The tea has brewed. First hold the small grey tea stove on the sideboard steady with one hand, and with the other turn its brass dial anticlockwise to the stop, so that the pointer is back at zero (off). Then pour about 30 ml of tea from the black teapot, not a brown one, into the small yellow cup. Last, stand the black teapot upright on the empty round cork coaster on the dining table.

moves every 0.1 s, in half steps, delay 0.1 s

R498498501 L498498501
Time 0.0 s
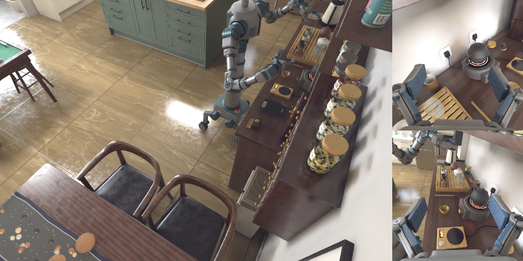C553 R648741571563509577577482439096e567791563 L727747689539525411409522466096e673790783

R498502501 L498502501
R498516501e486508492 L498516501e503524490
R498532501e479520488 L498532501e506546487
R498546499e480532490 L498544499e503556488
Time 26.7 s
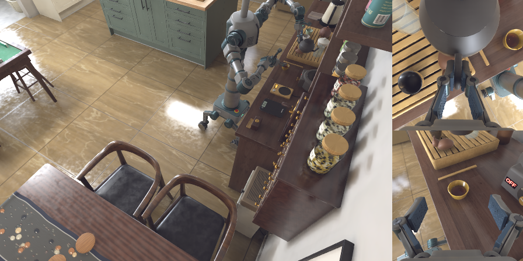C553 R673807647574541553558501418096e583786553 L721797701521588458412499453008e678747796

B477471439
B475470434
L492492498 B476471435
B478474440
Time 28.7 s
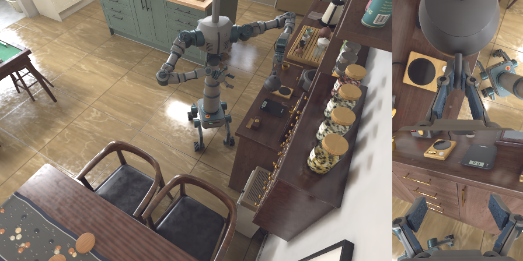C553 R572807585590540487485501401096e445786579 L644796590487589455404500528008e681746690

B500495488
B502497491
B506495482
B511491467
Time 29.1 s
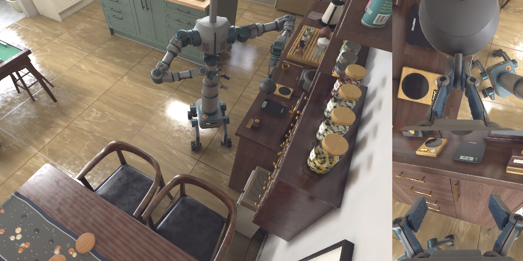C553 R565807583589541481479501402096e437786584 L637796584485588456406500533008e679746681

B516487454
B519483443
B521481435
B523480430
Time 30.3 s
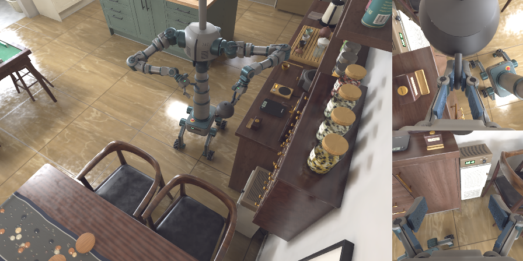C553 R501807558570541441436501424096e389786620 L565796525466589469432500574008e649746591

B506500487
B512501474
B518502460
B523502448
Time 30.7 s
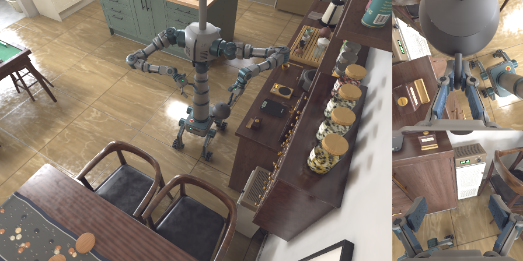C553 R497807557567541438432500427096e387786623 L559795521464588470436500577008e644746582

B528501438
B531501432
B532502429
B532502428
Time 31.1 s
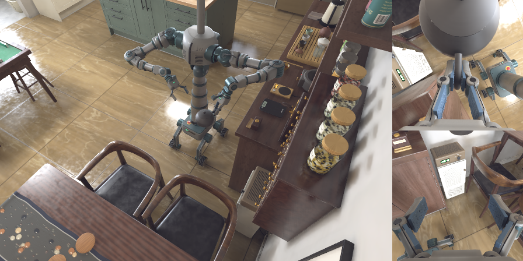C553 R477807550554541427420501441096e381786636 L531796503459588478451500587008e626747548

B531502430
B528502436
B524502445
L502492507497500503500 B520502455
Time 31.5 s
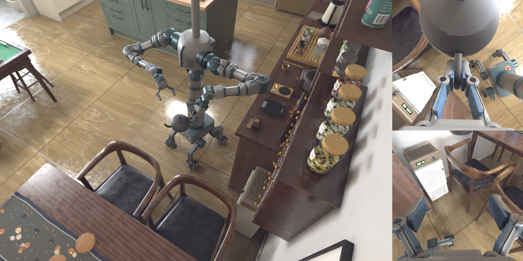C553 R452807547538541417409501459096e378786652 L496796490456589487471500596008e599747514

B514501468
B508501482
B503501492
B504505488
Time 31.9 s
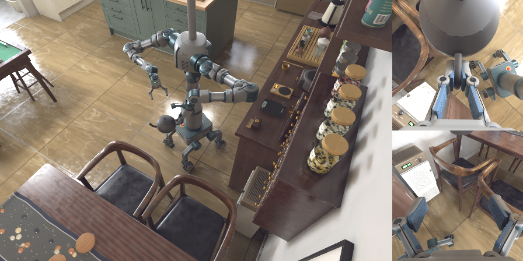C553 R440807548529541413405501468096e377786660 L478796487454588491481501598008e583746500

B508510476
B513515462
B517520450
B521524441
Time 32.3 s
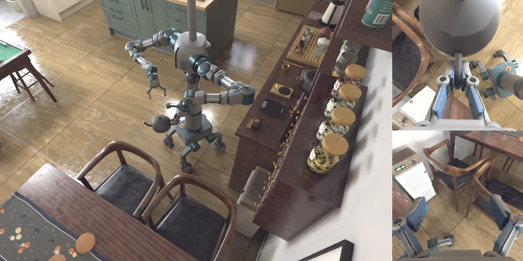C553 R435807549523540411403501475096e380786663 L469795485453588493488501599008e574746489

B523526434
B525526429
B526526427
B525526429
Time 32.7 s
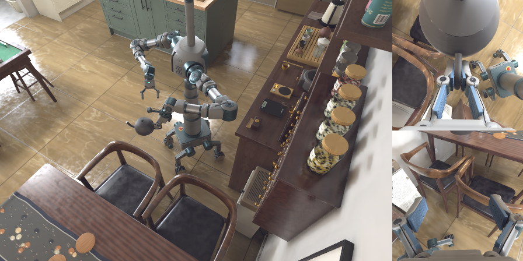C553 R422807546505541409400501495096e390786670 L441796477453588503508500600008e546746461

B523525433
B521522440
B518519450
B513515461
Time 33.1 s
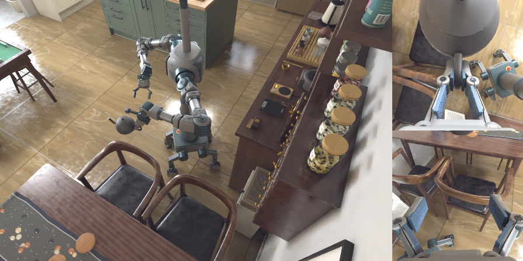C553 R406807548486541410401501516096e401786677 L412796476455588513528500596008e510747440

B509510474
B504504488
B501504492
B499510484
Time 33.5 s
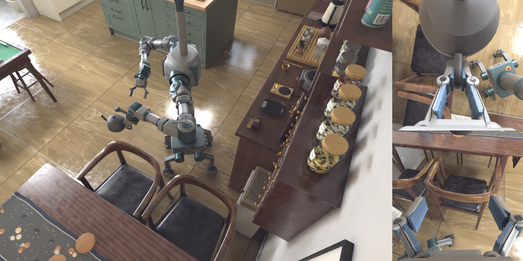C553 R400807550478541411403501524096e407786679 L399796478456588517536500593008e495747433

B499518471
B500526458
B501533446
B501538437
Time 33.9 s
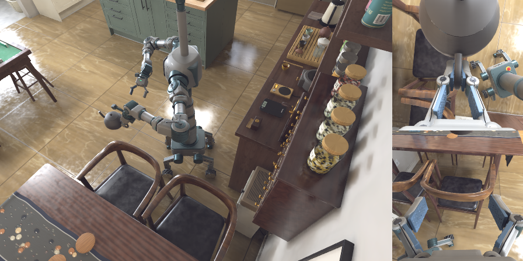C553 R399807552471540413405501532096e415786678 L392795481457588520544501590008e484746426

L501500488 B501541432
B502542428
B502542427
B502540429
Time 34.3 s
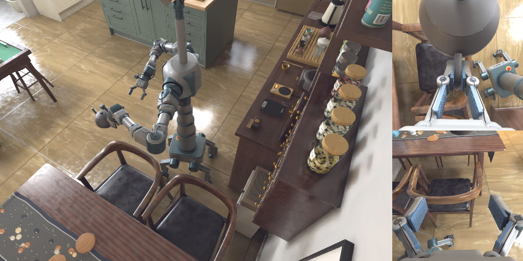C553 R396807550454541421414500551096e437786671 L374796481463588529561500579008e453746411

B502537434
B501533442
B501528452
B500522463
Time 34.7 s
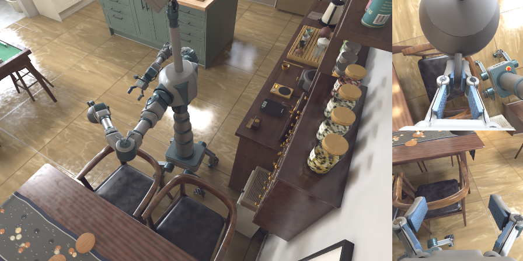C553 R392807552439541432426501567096e458786662 L357796489469588536576500565008e420746404

B500515476
B500506489
hold
hold
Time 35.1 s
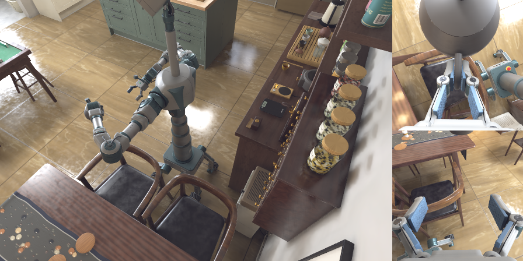C553 R390807552434541437432501573096e466786658 L350796492472588538581500558008e406747403

hold
L502494501502500501500
hold
L500498494
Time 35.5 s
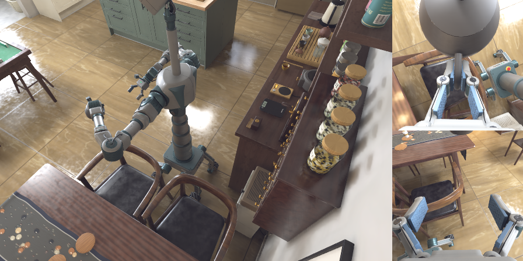C553 R391807554434540437431501573096e466786658 L351795494472588538581501558008e406747404

hold
hold
hold
L502500480501494502500
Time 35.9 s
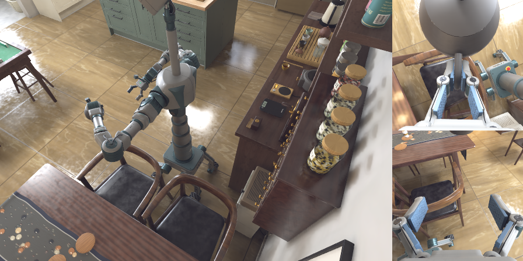C553 R390807553434541437431501573096e465786657 L351796493472588538581500559008e407746403

L499506458501486502500
L498510441502480501500
L495514428502476501500
L493518415501472502500
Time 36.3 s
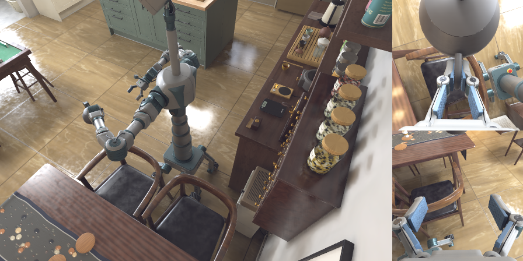C553 R391807553434541437431501573096e465786658 L350798485469588536575500566008e414741401

L492520404499468502500
L491522398500466500500
L491524398500466500500e544482498
L491524398499466502500e538490498
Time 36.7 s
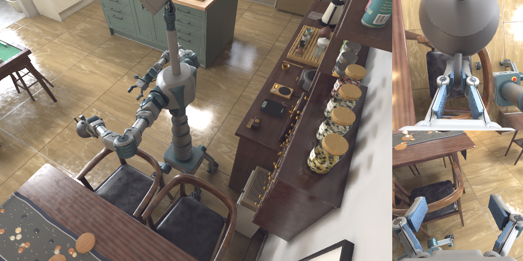C553 R391807553434541437431501573096e465786658 L347804464462588528558499582008e428733400

L491522398499466502500
L492522396499466502500
L491522398499468502500
L491522398501466502500
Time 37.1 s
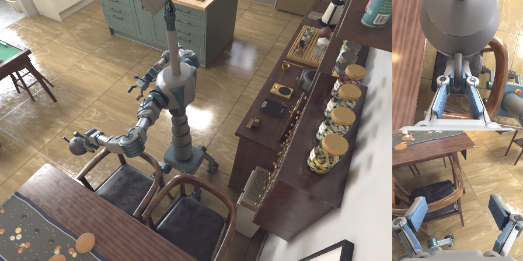C553 R391807553434541437431501573096e465786658 L345811441456588517534500594008e435730400

L491522398499466502500
L491522398499466502500
L491522398499466502500
L491522398499466502500e487516496
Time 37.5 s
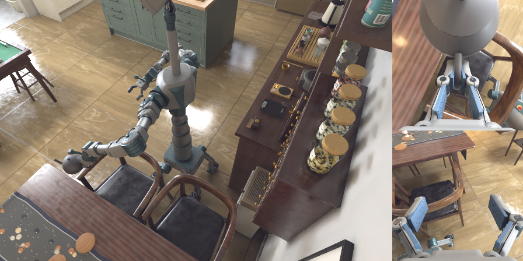C553 R391807553434541437431501573096e465786658 L342817418453588505509499600008e436730400

L491522398499466502500e483520495
L491522398499466502500e478522496
L491522400499466502500e474522497
L490520402499468502500e470526496
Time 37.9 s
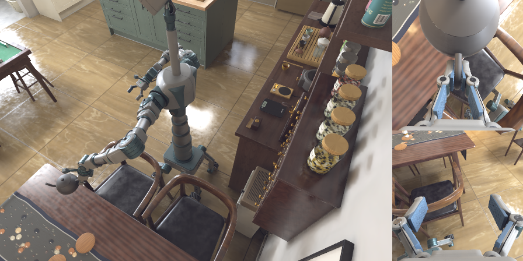C553 R391807553434541437431501573096e465786658 L339824395454589493483499599008e433733399

L492520404499468504500e468526497
L493518413499470504500e467524499
L493514427498474501500e467528499
L493508442498480501500
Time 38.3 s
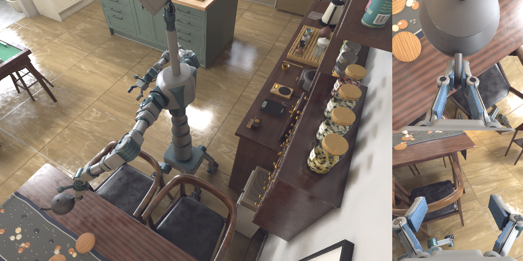C553 R391807553434541437431501573096e465786658 L337830373457589482460499591008e427738399

L497506453499484504500
L499500475
hold
L503494503498500501500
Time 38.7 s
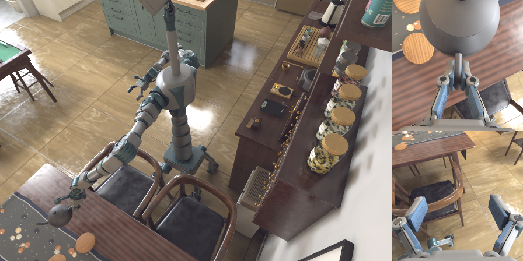C553 R391807553434541437431501573096e465786658 L336833362459589477449499586008e423742399

hold
hold
L513500491498496501500
L526508480498494501500
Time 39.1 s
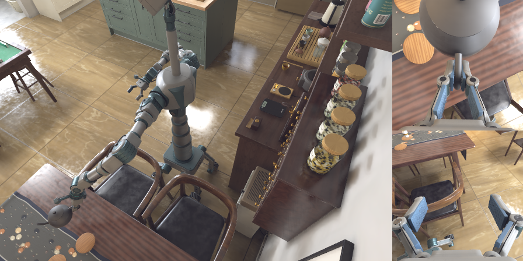C553 R391807553434541437431501573096e466786658 L336833363460589477449499586008e423742399

L538514469497492503500
L544518461499490504500
L550522454499488502500
L556528449498486501500
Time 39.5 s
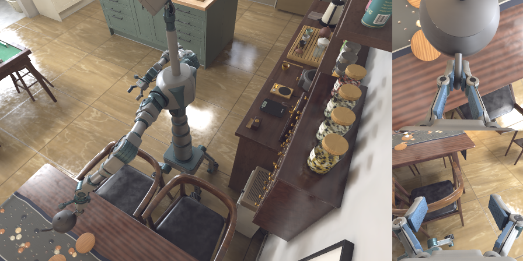C553 R391807553434541437431501573096e466786658 L343837356461588474444500583008e424743398

L556536447498484501500
L553542453498486501500
L541550464498490501500
L530558475498492501500
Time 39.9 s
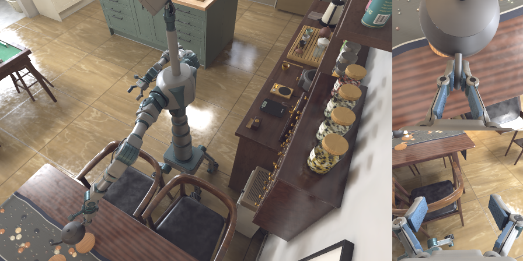C553 R391807553434541437431501573096e465786658 L354846344464588470435500576008e425747398

L516558488
L507548498
L501534502
L501522502
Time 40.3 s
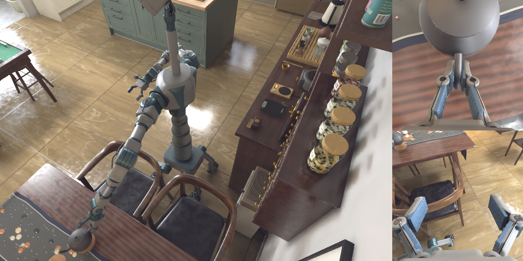C553 R391807553434541437431501573096e465786658 L358860340465588468432500574008e421757398

L503508503
hold
hold
hold
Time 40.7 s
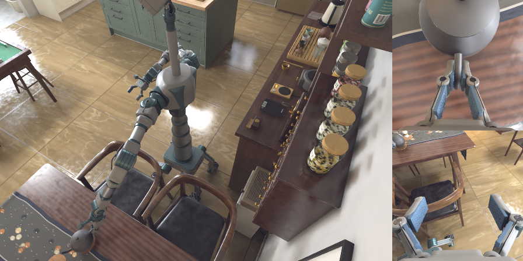C553 R391807553434541437431501573096e466786658 L358864340465588468432500574008e420760398

hold
hold
hold
hold
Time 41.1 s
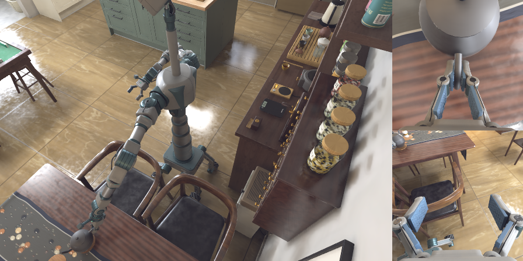C553 R391807553434541437431501573096e466786658 L358864340465588468432500574008e420760398

L503494503
L503498503
L503500505499502502500
L503502503
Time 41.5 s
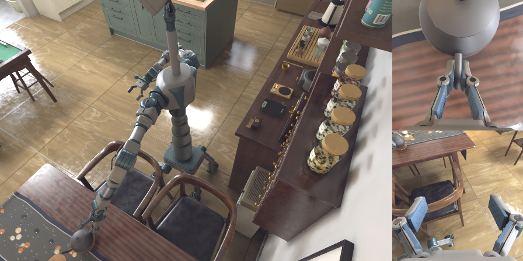C553 R391807553434541437431501573096e466786658 L358864341465588468432500574008e420760398

L504500501e509520498
L505502504e518526497
L505502504e528534495
L503490503e494500500
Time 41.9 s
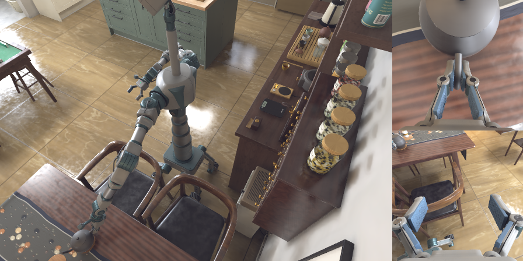C553 R391807553434541437431501573096e466786658 L358866341465588468433500574008e422764398

hold
hold
hold
hold
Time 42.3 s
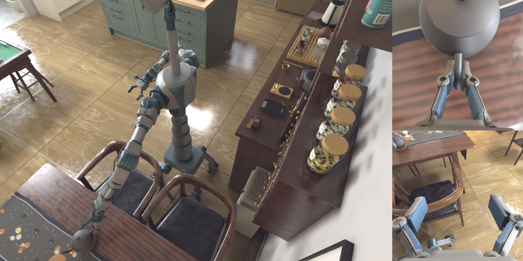C553 R391807553434541437431501573096e466786658 L358866341465588469433500574008e422764398

hold
L504494501500500500536
hold
hold
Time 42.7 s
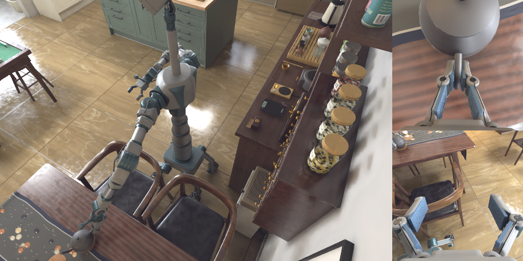C553 R391807553434541437431501573096e466786658 L358866341465588469433500574008e422764398

hold
hold
hold
hold
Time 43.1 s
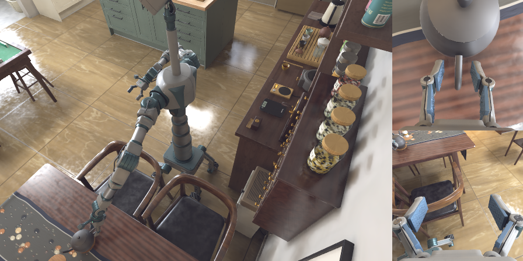C553 R391807553434541437431501573096e466786658 L358866340465588469433500574044e422764398

L503494503
L505492505
L510478509
L515464513
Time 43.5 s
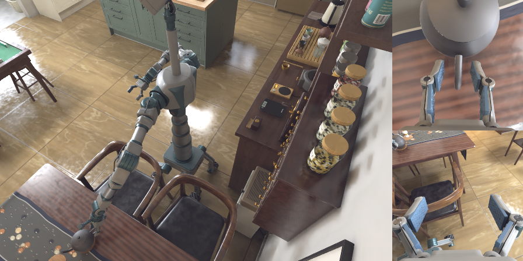C553 R391807553434541437431501573096e466786658 L358866341465588469433500574044e422763398

L520456516498498501500e515452498
L522454519495500505500
L520454518494500507500
L514458518496502507500e471436515
